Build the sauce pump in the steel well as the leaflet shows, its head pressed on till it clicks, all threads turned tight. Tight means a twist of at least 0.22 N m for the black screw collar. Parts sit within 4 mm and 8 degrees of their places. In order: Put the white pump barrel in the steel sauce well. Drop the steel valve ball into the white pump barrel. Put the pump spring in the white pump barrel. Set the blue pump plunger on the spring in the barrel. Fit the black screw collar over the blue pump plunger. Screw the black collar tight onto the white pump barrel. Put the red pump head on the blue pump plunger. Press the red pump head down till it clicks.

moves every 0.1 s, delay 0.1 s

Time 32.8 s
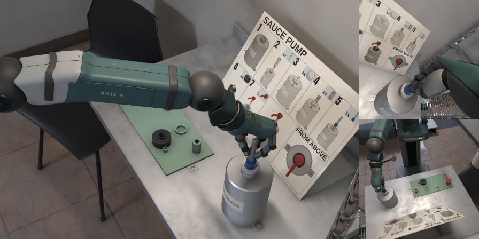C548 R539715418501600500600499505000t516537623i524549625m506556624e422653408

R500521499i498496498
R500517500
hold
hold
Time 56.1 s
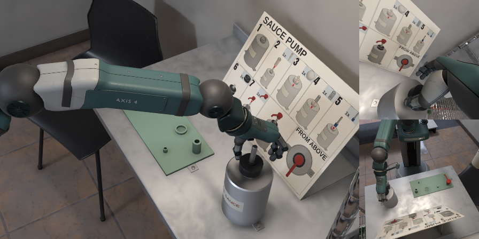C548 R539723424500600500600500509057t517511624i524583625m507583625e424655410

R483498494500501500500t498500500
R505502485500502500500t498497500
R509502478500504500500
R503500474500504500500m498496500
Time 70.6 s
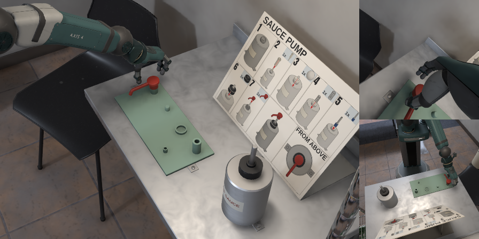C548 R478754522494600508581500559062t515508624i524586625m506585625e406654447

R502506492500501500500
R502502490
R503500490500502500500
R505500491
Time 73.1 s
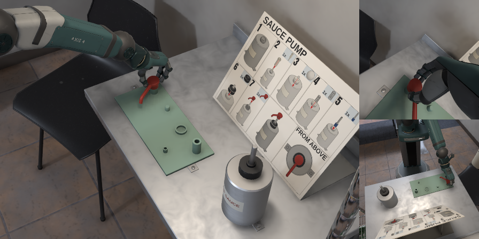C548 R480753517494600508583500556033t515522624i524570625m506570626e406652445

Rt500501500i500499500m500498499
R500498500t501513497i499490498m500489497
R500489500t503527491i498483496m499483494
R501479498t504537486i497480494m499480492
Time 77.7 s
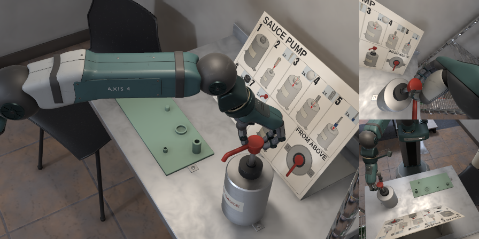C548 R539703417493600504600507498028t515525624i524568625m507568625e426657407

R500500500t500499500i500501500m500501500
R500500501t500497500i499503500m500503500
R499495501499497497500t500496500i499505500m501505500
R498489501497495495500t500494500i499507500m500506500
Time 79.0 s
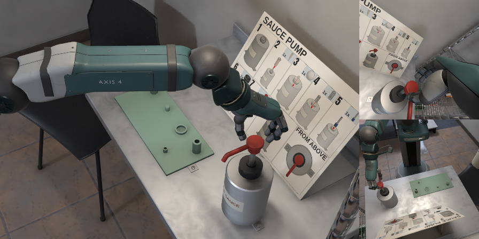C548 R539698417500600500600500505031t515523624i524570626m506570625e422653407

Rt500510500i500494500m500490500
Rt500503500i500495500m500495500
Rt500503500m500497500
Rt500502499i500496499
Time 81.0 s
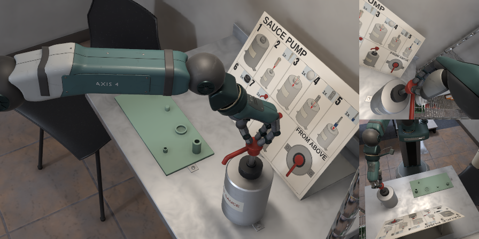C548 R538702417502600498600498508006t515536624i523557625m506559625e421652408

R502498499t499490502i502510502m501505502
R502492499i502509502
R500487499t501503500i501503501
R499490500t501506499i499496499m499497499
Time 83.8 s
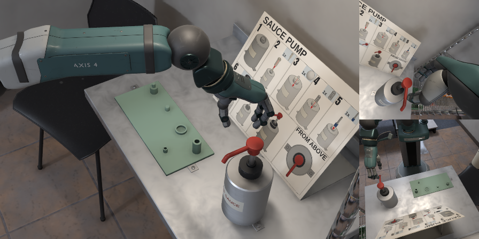C548 R530687417500600498600500508043t515518624i524576626m506576626e413645407

done
